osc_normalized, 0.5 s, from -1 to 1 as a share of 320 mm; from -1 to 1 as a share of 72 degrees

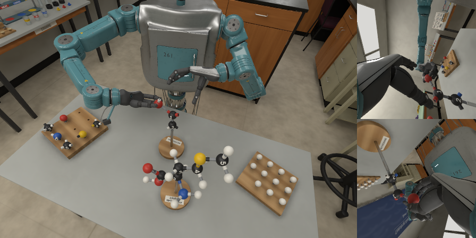R 469 -41 278, 23 97 10, -86 25 -45, 28, tips 15 25 125, 24 68 126, 7 69 126. L 436 52 324, 47 -56 -69, 26 83 -50, 96, tips 15 12 123, 24 -105 124, 6 -106 125. Base. Camera 951 66 779, -64 -3 -77, -10 99 5

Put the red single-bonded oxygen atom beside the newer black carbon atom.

[0.004, 0.017, -0.014, 0.022, -0.004, 0.000, 0.72, 0.000, 0.000, 0.000, 0.000, 0.000, 0.000, 0.000, 0.000, 0.000, 0.000, 0.000, 0.000, 0.000, 0.000, 0.000, -1.00, 0.000, 0.000, 0.000, 0.000, 0.000, 0.000, 0.000, 0.000, 0.000, 0.000, 0.000, 0.000]
